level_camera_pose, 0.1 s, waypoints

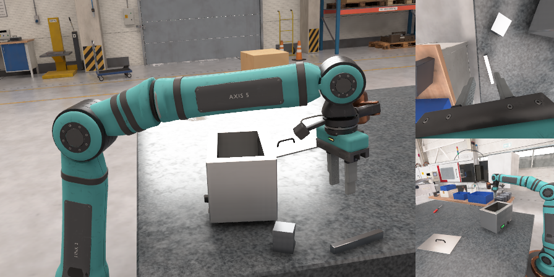R 262 383 809, 6 100 3, -36 0 93, 42. Camera 556, -2 31 95, 100 6 0
R565596452506600503464500593042

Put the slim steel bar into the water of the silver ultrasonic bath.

R572605456508600503462500593042
